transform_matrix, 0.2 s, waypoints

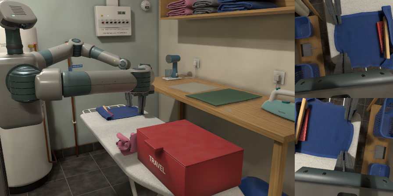R 677 80 897, 0 23 -97, 100 0 0, 6. L 672 234 902, -1 -26 -97, -100 0 1, 4. Base. Camera 38 -1261 1369, 44 86 -25, 89 -46 -2
right matrix: -0.003 1.000 0.003 0.677 0.974 0.002 0.226 0.080 0.226 0.004 -0.974 0.897; gripper: 0.006
left matrix: 0.003 -1.000 -0.006 0.672 -0.966 -0.001 -0.259 0.234 0.259 0.006 -0.966 0.902; gripper: 0.004
base: 0.000 0.000 0.000

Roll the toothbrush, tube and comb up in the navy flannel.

right matrix: -0.001 1.000 -0.001 0.674 0.974 0.002 0.226 0.080 0.226 -0.001 -0.974 0.893; gripper: 0.007
left matrix: 0.003 -1.000 -0.004 0.672 -0.966 -0.001 -0.259 0.234 0.259 0.005 -0.966 0.902; gripper: 0.002
